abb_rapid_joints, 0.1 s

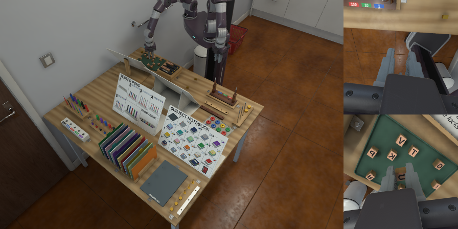R joints -18 47 25 73 1 33 -61, 504 -44 96, 3 2 -100, 98 -20 2, 19. L joints 72 -2 19 129 -1 34 -50, 138 430 269, -1 0 -100, 35 -94 -1, 23. Torso joints 794. Base. Camera 1013 1646 1420, -24 -59 -77, -91 41 -3
T_ROB_R: MoveAbsJ [-17.8,46.5,25.4,73.5,0.9,32.8,-61.4], vmax, fine, tool0;
T_ROB_R: g_MoveTo 19.1;
T_ROB_L: MoveAbsJ [71.7,-2.0,18.8,129.3,-1.3,34.0,-50.4], vmax, fine, tool0;
T_ROB_L: g_MoveTo 23.1;
Set_torso [794.5];
Set_base [0.0,0.0,0.0];

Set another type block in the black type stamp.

T_ROB_R: MoveAbsJ [-24.5,41.1,27.3,78.2,1.0,29.7,-67.3], vmax, fine, tool0;
T_ROB_R: g_MoveTo 13.1;
Set_base [0.0,-0.1,0.0];
